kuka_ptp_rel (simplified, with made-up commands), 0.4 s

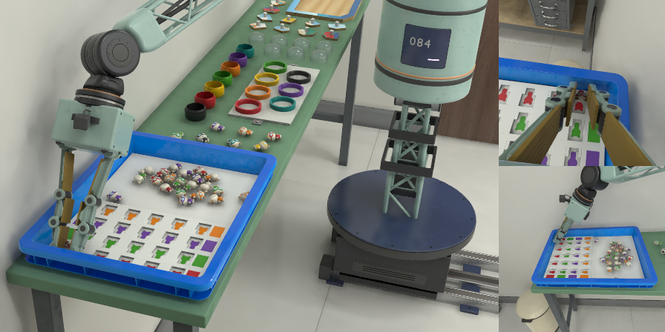R joints 28 87 22 25 41 -42, 1213 -524 49, 60 -1 -80, 0 -100 0, 21. Torso joints 202. Camera 2162 66 847, -83 -23 -51, -28 96 3

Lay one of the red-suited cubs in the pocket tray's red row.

PTP_REL {A1 0.13, A2 -1.78, A3 4.62, A4 1.58, A5 -2.54, A6 -2.10}
GRIP(19.0)
